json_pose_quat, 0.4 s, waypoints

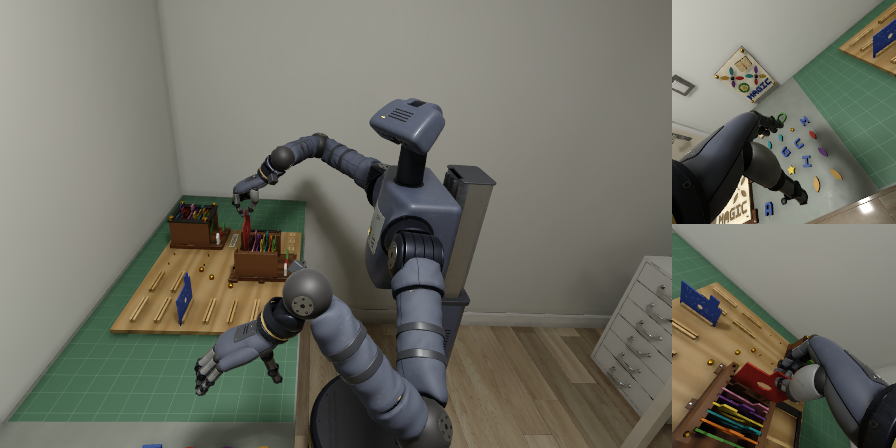R 509 -189 238, 7 -7 -100, 100 1 7, 0, tips 15 40 124, 23 53 125, 5 53 125, -10 43 56, -22 42 51. L 407 455 246, 0 0 -100, -100 0 0, 96, tips 15 12 123, 21 -106 124, 4 -106 125, -13 -107 122, -28 -104 102. Base. Camera 306 902 784, -7 -88 -46, -100 4 7
{"right": {"position": [0.509, -0.189, 0.238], "rotation": [0.049, 0.703, 0.710, -0.001], "gripper": 0.000, "thumb": [0.015, 0.040, 0.124], "index": [0.023, 0.053, 0.125], "middle": [0.005, 0.053, 0.125], "ring": [-0.010, 0.043, 0.056], "little": [-0.022, 0.042, 0.051]}, "left": {"position": [0.407, 0.455, 0.246], "rotation": [0.000, 0.707, -0.707, 0.000], "gripper": 0.096, "thumb": [0.015, 0.012, 0.123], "index": [0.021, -0.106, 0.124], "middle": [0.004, -0.106, 0.125], "ring": [-0.013, -0.107, 0.122], "little": [-0.028, -0.104, 0.102]}, "base": [0.000, 0.000, 0.000]}

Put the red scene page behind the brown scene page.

{"right": {"position": [0.509, -0.186, 0.230], "thumb": [0.016, 0.055, 0.118], "index": [0.022, 0.047, 0.123], "middle": [0.005, 0.047, 0.122], "ring": [-0.010, 0.042, 0.056]}}
